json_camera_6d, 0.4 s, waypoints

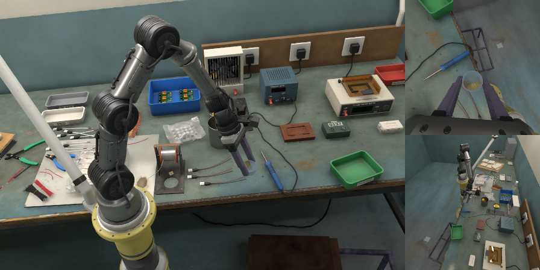R 140 93 1124, 42 78 46, -42 62 -67, 47. Camera 942, -7 -73 -68
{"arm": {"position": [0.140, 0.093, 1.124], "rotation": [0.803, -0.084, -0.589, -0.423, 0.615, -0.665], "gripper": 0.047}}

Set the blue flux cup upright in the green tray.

{"arm": {"position": [0.288, 0.076, 1.124], "rotation": [0.744, -0.085, -0.662, -0.484, 0.615, -0.623], "gripper": 0.041}}
